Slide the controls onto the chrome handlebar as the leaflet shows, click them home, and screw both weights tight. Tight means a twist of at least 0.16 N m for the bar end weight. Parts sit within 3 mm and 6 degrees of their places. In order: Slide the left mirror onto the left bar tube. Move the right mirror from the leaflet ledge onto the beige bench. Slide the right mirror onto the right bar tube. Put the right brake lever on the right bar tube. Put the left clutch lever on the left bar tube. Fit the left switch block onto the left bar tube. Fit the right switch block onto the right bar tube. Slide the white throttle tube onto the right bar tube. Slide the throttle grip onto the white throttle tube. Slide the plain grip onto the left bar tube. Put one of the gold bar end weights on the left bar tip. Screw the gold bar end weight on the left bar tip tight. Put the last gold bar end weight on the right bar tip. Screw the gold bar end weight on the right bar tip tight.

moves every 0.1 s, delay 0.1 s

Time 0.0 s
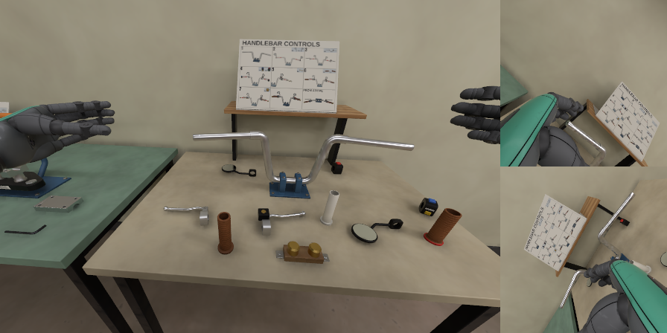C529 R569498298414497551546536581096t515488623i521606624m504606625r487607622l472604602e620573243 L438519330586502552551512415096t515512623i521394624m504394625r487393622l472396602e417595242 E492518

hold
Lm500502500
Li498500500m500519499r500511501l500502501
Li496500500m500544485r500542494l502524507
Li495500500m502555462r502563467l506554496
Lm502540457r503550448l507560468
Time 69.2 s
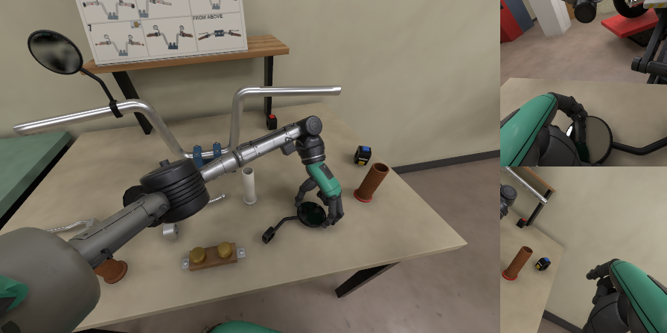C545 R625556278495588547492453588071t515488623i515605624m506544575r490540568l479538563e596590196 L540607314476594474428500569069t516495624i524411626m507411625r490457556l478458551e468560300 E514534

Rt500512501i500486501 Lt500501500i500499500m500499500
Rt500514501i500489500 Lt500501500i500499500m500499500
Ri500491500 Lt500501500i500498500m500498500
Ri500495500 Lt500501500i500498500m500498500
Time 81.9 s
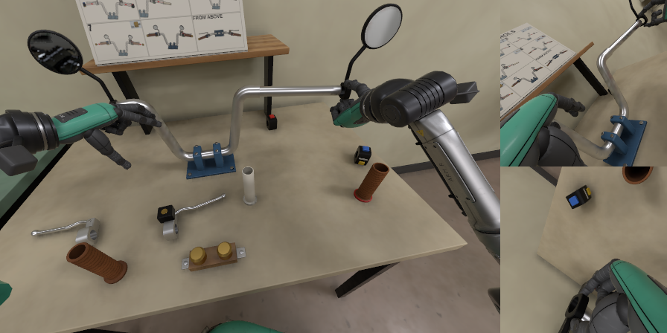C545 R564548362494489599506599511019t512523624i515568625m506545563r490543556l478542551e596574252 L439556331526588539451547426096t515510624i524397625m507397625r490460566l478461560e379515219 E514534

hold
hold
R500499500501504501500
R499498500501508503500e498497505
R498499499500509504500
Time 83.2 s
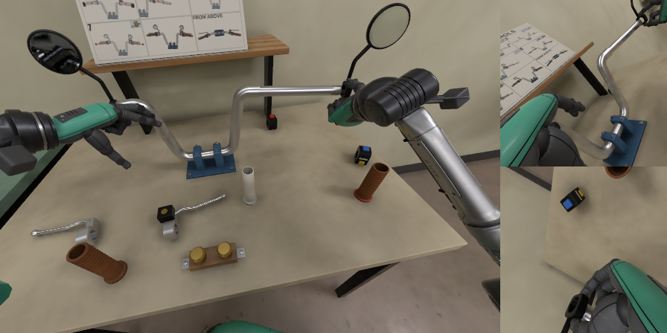C545 R564547362508488599503599511019t512523624i515568625m506545563r490543556l478542551e595572255 L439556331526588539451547426096t515510624i524397625m507397625r490460566l478461560e379515219 E514534

R495501500499499500500e504494502
R494500500e504493503
R494500500e503493503
R493500500e503493503
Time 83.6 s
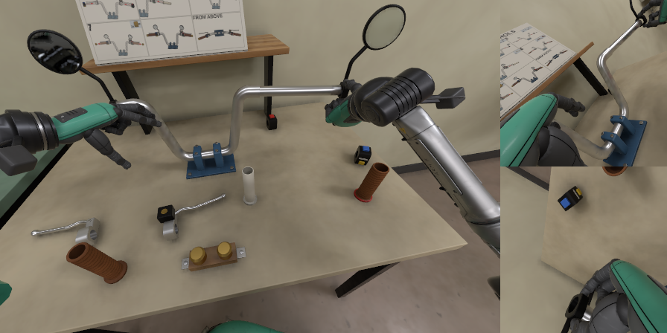C545 R562548362508489599503599511019t512523624i515568625m506545563r490543556l478542551e596571255 L439556331526588539451547426096t515510624i524397625m507397625r490460566l478461560e379515219 E514534

R493500500t505532489e503493503
R492499500e503493503
R492499500e503493503
R491498500e502493503
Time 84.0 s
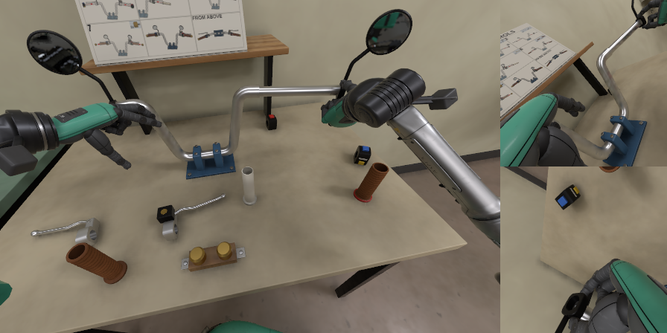C545 R560548363508489599503599510019t516523624i515568625m506545563r490543556l478542551e597568256 L439556331526588539451547426096t515510624i524397625m507397625r490460566l478461560e379515219 E514534

R491498500t499531489e502493504
R490498499e502493504
R499499499500500500500e500501499
R500499499500499500500e499504497
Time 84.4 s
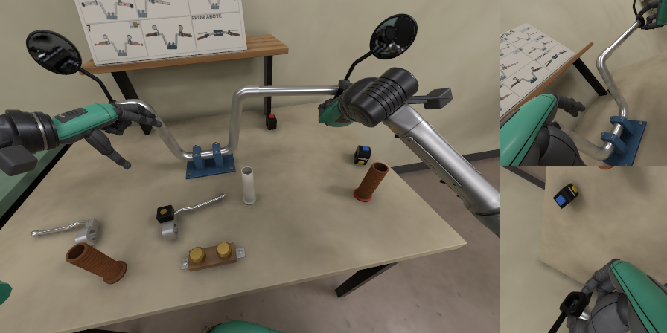C545 R559548363509489599503599510019t519523624i515569625m506545563r490543556l478542551e598565258 L439556331526588539451547426096t515510624i524397625m507397625r490460566l478461560e379514219 E514534

Rt496531489
hold
hold
hold
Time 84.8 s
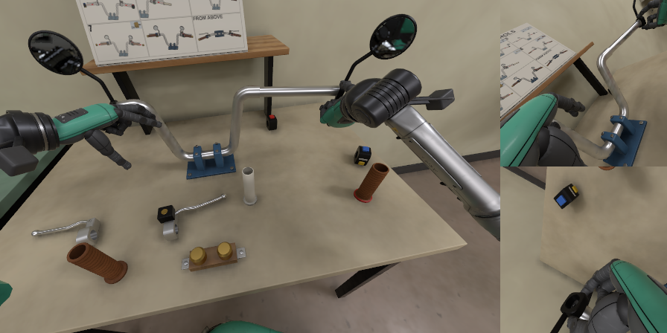C545 R560548363509489599503599510019t517523624i515569625m506545563r490543556l478542551e598566257 L439556331526588539451547426096t515510624i524397625m507397625r490460566l478461560e379515220 E514534

R497498499
R498497498501498499500
R500495496t496531489i506468487
hold
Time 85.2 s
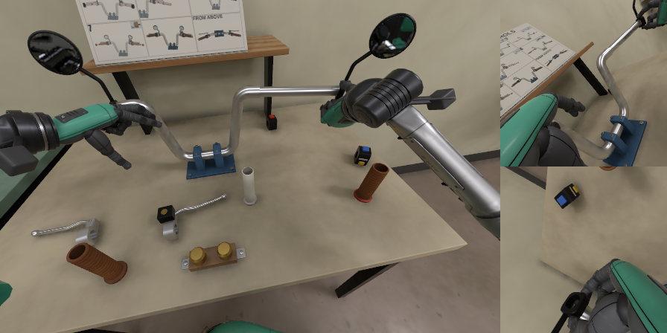C545 R560548363508489599503599511019t516523624i515569625m506545563r490543556l478542551e598566257 L439556331526588539451547426096t515510624i524397625m507397625r490460566l478461560e379515219 E514534

hold
R496496497
R493496497
R491496498
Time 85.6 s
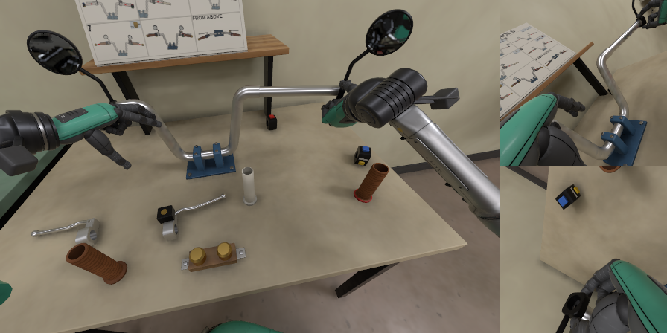C545 R560548362508489599503599510019t513524624i514569625m506545563r490543556l478542551e599566256 L439556331526588539451547426096t515510624i524397625m507397625r490460566l478461560e379515219 E514534

R490496498
R491496497
R499498498500500500500
hold
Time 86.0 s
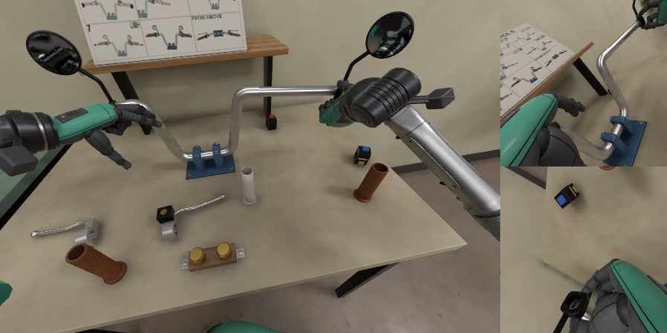C545 R559548362508489599503599510019t514524624i514569625m506545563r490543556l478542551e597566257 L439556331526589539451547426096t515510624i524397625m507397625r490460566l478461560e379515219 E514534

hold
R497498499
hold
hold
hold
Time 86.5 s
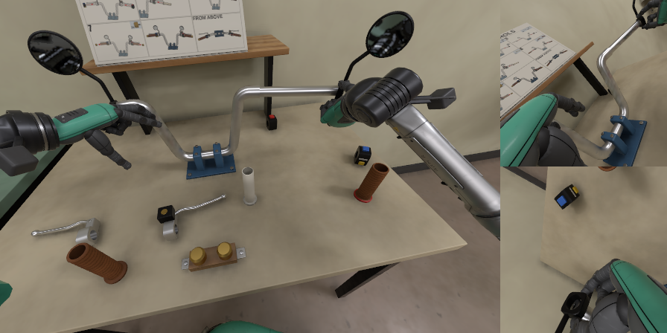C545 R560548363509490599503599510019t513524624i514569625m506545563r490543556l478542551e598566257 L439556331526588539451547426096t515510624i524397625m507397625r490460566l478461560e379515219 E514534

R498497498
R499495496501499500500
R500493496
hold
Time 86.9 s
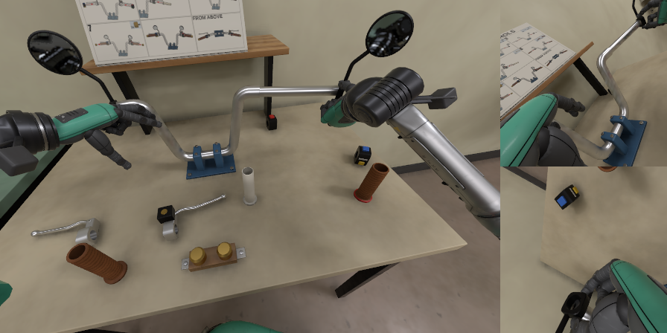C545 R560548362509490599503599510018t512524624i514570625m506545563r490543556l478542551e598566257 L439556331526588539451547426096t515510624i524397625m507397625r490460566l478461560e379515219 E514534

R497494497501499499500
R494495498t503529490
R492496499
R490496499e499497503
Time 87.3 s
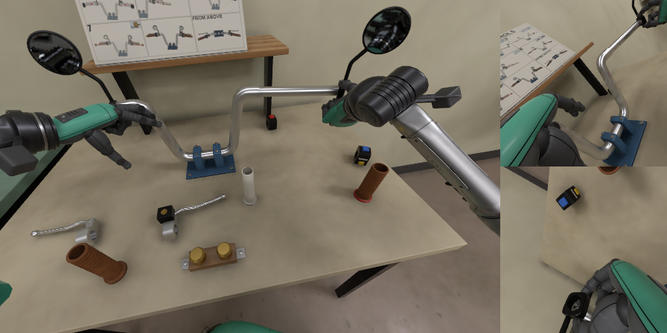C545 R560547362508490599503599510018t510524623i514570625m506545563r490543556l478542551e598566257 L439556331526588539451547426096t515510624i524397625m507397625r490460566l478461560e379515219 E514534

R489496499e501495503
R491495499
hold
hold
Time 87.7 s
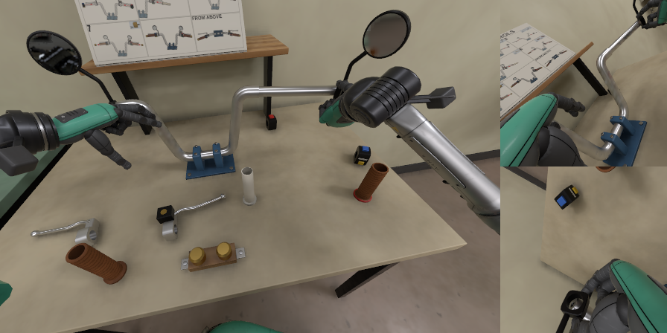C545 R559547362509490599504599510018t512524624i514570625m506545563r490543556l478542551e598564257 L439556331526588539451547426096t515510624i524397625m507397625r490460566l478461560e379515219 E514534

R499494499501498501500
R504493498
R508493498502498501500
R510493499
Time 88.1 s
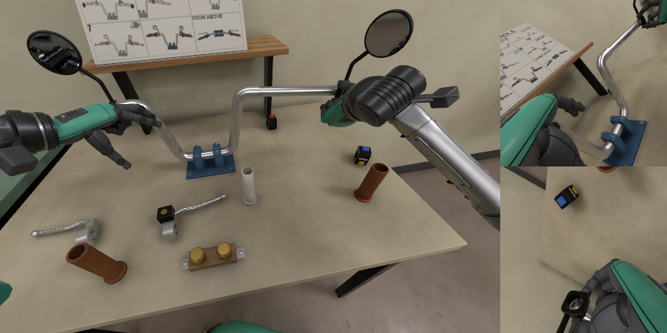C545 R560547361508490599503599510018t511524623i514570625m506545563r490543556l478542551e601564256 L439556331526588539451547426096t515510624i524397625m507397625r490460566l478461560e379515219 E514534

R508495500t504529490
hold
hold
hold
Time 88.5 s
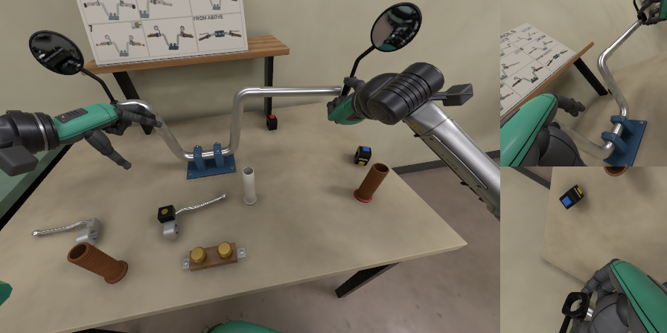C545 R563545361507488599502599512018t510524623i514569625m506545563r490543556l478542551e602564255 L439556331526588539451547426096t515510624i524397625m507397625r490460566l478461560e379515220 E514534

Rt506529491
hold
hold
R501500499
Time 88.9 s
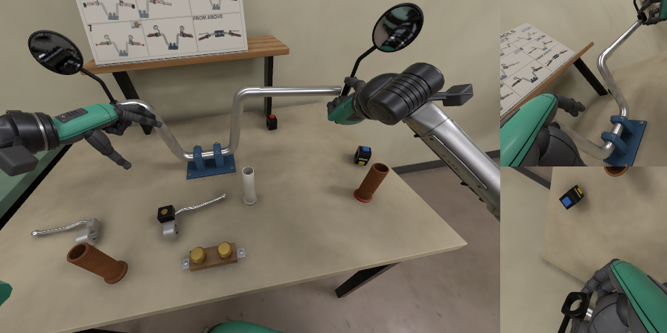C545 R563545361507488599502599512018t512524624i514569625m506545563r490543556l478542551e602564255 L439556331526588539451547426096t515510624i524397625m507397625r490460566l478461560e379515220 E514534

hold
hold
hold
R502500501499493499500
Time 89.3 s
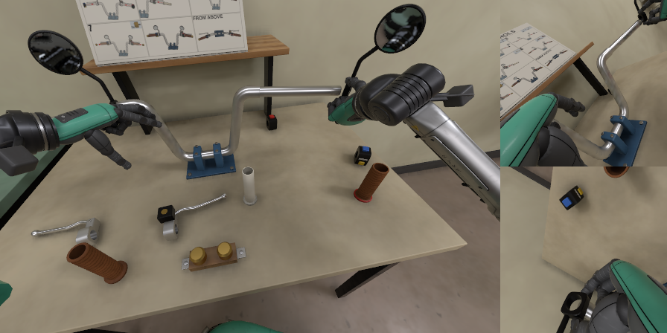C545 R563546361507488599502599512019t512524624i514569625m506545563r490543556l478542551e602564255 L439556331526588539451547426096t515510624i524397625m507397625r490460566l478461560e379515220 E514534

R504501501497485498500
R506501502496482498500
R506500502497481498500
R505500502497480498500
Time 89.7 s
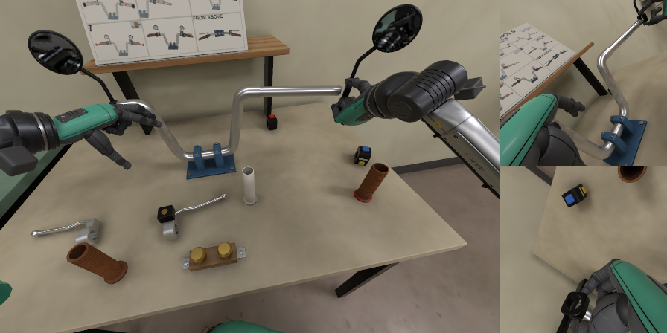C545 R564546362487492599502600508019t512523624i514569625m506545563r490543556l478542551e607562251 L439556331526588539451547426096t515510624i524397625m507397625r490460566l478461560e379515220 E514534

R505500502497480497500
R505500503497482497500
R505501503497484498500
R503500501498490499500
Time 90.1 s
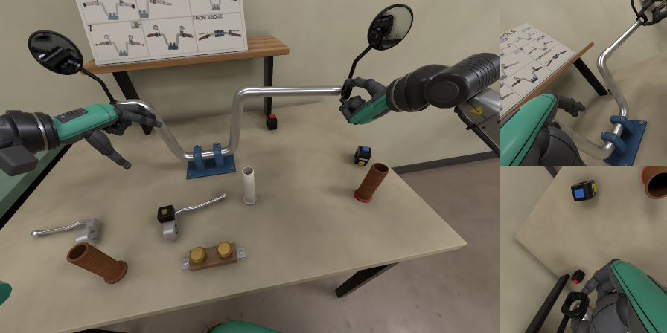C545 R565547363464497593503600505019t512523624i514569625m506545563r490543556l478542551e610559249 L439556331526588539451547426096t515510624i524397625m507397625r490460566l478461560e379515220 E514534

R501499500
R499499499500499500500
hold
R500500500t505530490
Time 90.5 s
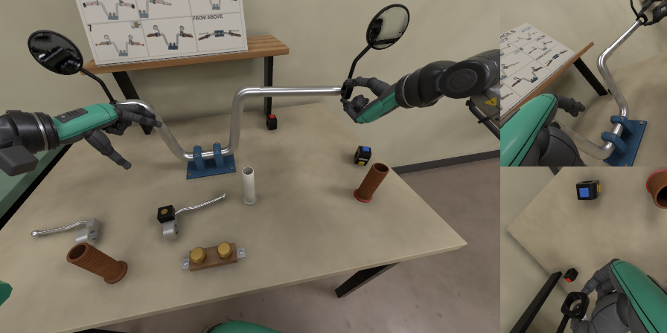C545 R565547363456499590503600503019t512523624i514569625m506545563r490543556l478542551e611558249 L439556331526588539451547426096t515510624i524397625m507397625r490460566l478461560e379515220 E514534

R500500500
R498500499501502499500
R495500498502503499500
R493500498502502500500
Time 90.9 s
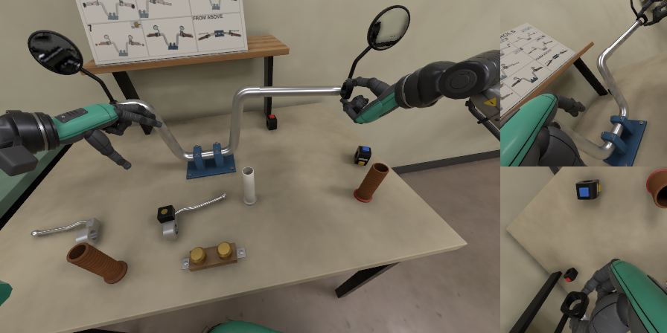C545 R565547363456498590504600504019t514523624i514569625m506545563r490543556l478542551e611558249 L439556331526588539451547426096t515510624i524397625m507397625r490460566l478461560e379515220 E514534

R493500499
R494499500
R494499501
R494499500
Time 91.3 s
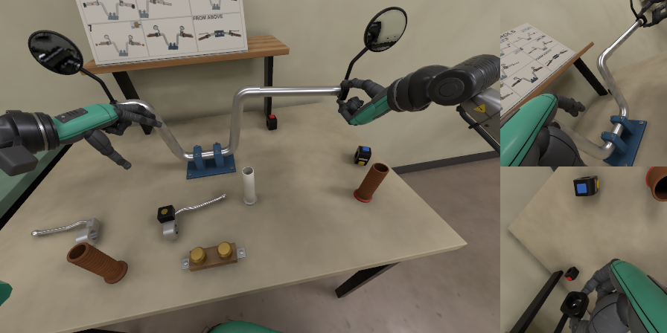C545 R562548363458497591504600505019t514523624i514569625m506545563r490543556l478542551e610559249 L439556331526588539451547426096t515510624i524397625m507397625r490460566l478461560e379515220 E514534

R493499500
R492499500t501531489
R492499500
R491499500
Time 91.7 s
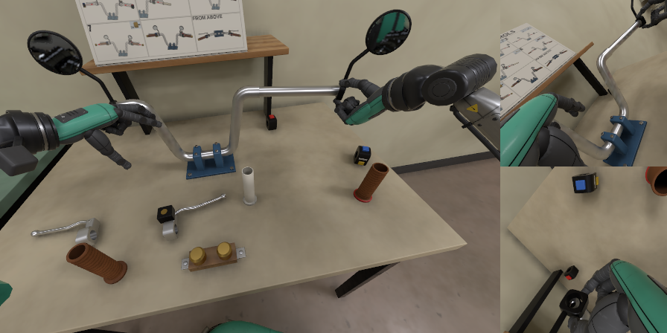C545 R560548363458497591504600505019t517523624i514569625m506545563r490543556l478542551e609559250 L439556331526588539451547426096t515510624i524397625m507397625r490460566l478461560e379515220 E514534

R490499500t499530490
R489499499
R500499499500500500500t497530490i506467487
hold
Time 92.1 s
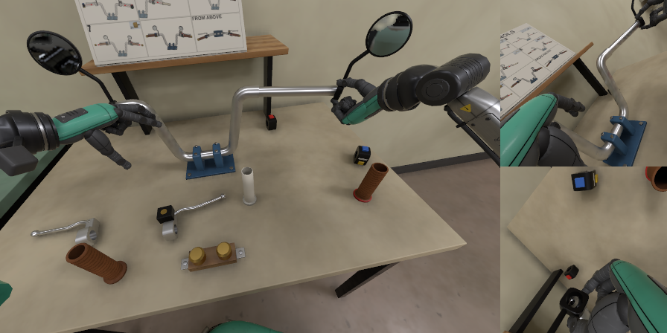C545 R559548363459497591504600505019t518523624i514569625m506545563r490543556l478542551e608560251 L439556331526588539451547426096t515510624i524397625m507397625r490460566l478461560e379515220 E514534

hold
R497499499
Rt497530490
hold
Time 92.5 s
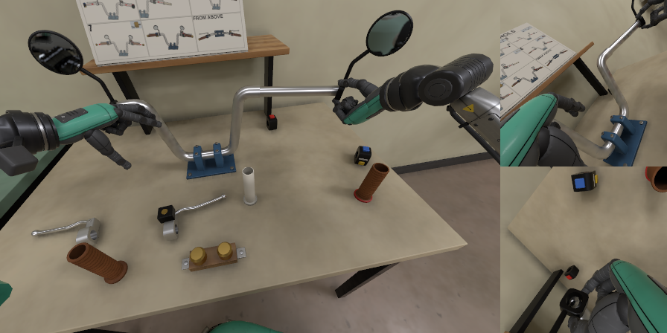C545 R560548363459497591503600505019t516523624i515569625m506545563r490543556l478542551e609560250 L439556331526588539451547426096t515510624i524397625m507397625r490460566l478461560e379515219 E514534

hold
R499498499500498500500
R501498499
R500498498500498500500
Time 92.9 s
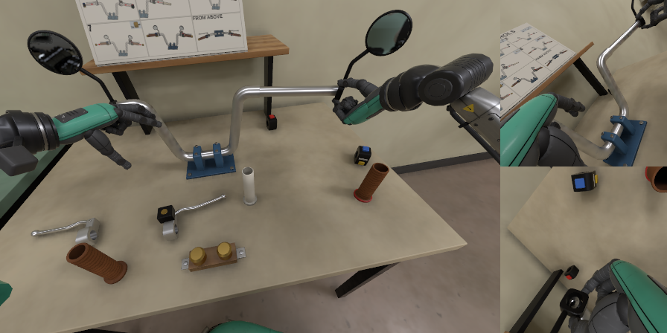C545 R560548363459497591503600505019t515523624i515569625m506545563r490543556l478542551e609559250 L439556331526588539451547426096t515510624i524397625m507397625r490460566l478461560e379515219 E514534

hold
R496498499
R493498499
R492498499
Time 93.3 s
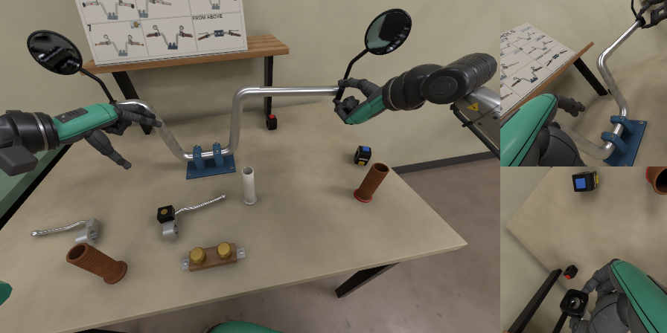C545 R560547363458497591503600505019t514524624i515569625m506545563r490543556l478542551e609559250 L439556331526588539451547426096t515510624i524397625m507397625r490460566l478461560e379515219 E514534

R491498499
hold
Rt497530490
hold
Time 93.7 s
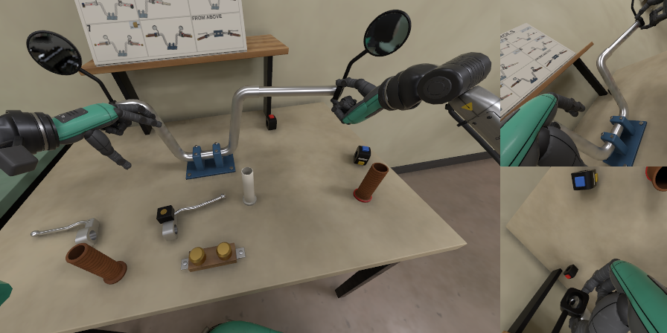C545 R559547363458497591503600505019t515524624i515569625m506545563r490543556l478542551e608559251 L439556331526588539451547426096t515510624i524397625m507397625r490460566l478461560e379515219 E514534

hold
R499498498
R505498497
R509497497
R511497497
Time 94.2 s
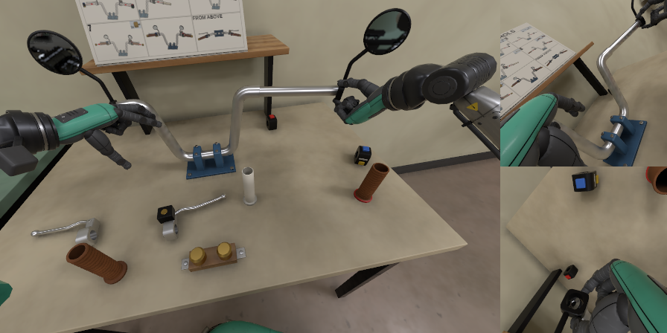C545 R561547363458497591503600505018t512524624i515569625m506545563r490543556l478542551e609559250 L439556331526588539451547426096t515510624i524397625m507397625r490460566l478461560e379515219 E514534

R508497498
R504499499t507529491
hold
Rt512529491
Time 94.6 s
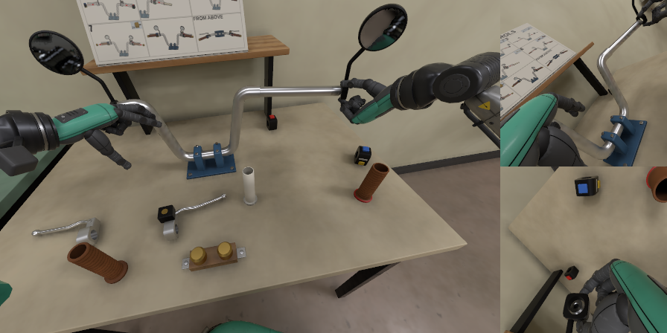C545 R563547363457497590503600505017t504524623i516568625m506545563r490543556l478542551e611559249 L439556331526588539451547426096t515510624i524397625m507397625r490460566l478461560e379515220 E514534

hold
hold
R503500500494497502500
R505500501489494505500t508531490i505468487
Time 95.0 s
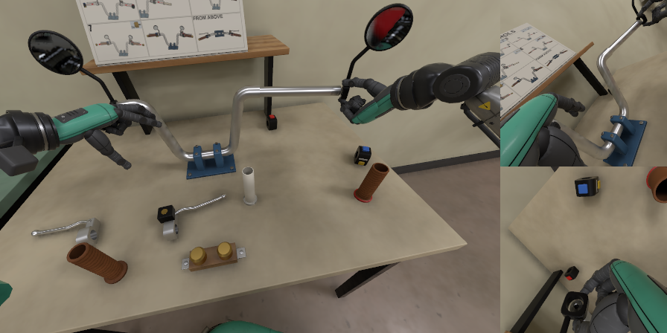C545 R564547363456499590502600502019t509523624i515568625m506545563r490543556l478542551e611558249 L439556331526588539451547426096t515510624i524397625m507397625r490460566l478461560e379515220 E514534

R506499502487492507500
R505500502487492507500
R504499501492495505500
hold
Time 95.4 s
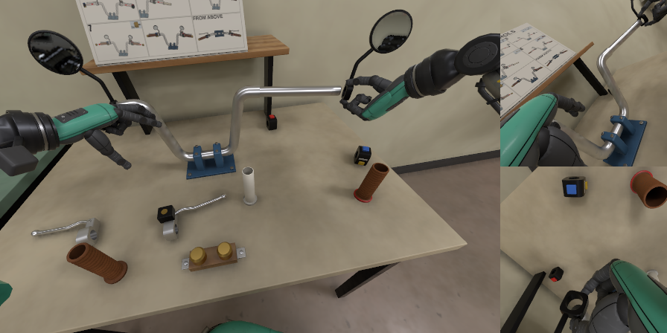C545 R565548363448508585493599486019t514523624i515568625m506545563r490543556l478542551e609556252 L439556331526588539451547426096t515510624i524397625m507397625r490460566l478461560e379515220 E514534

R500499499
hold
R500500499500500499500
R499499499503497497500
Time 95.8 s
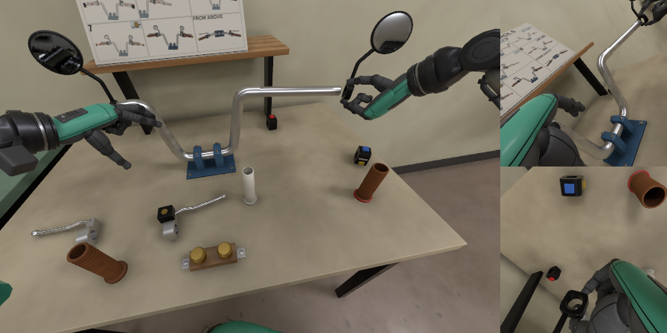C545 R566547363447508584492599486019t514523624i515568625m506545563r490543556l478542551e609555253 L439556331526588539451547426096t515510624i524397625m507397625r490460566l478461560e379515220 E514534

R498497499506495494500
R497497499507494493500
R497497498506494493500
R498498499504496496500
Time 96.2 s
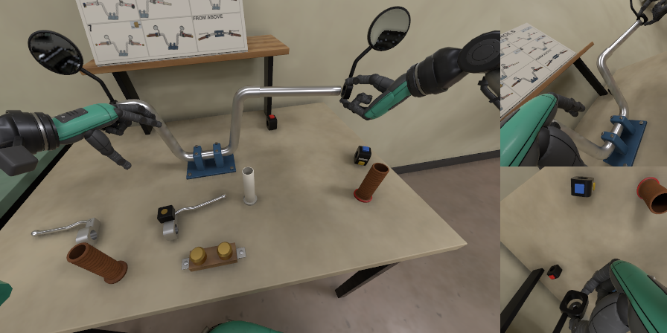C545 R564547362442507581501600492019t514523624i515568625m506545563r490543556l478542551e609555253 L439556331526588539451547426096t515510624i524397625m507397625r490460566l478461560e379515220 E514534

hold
hold
hold
R500500499501499499500
R499501500504496498500
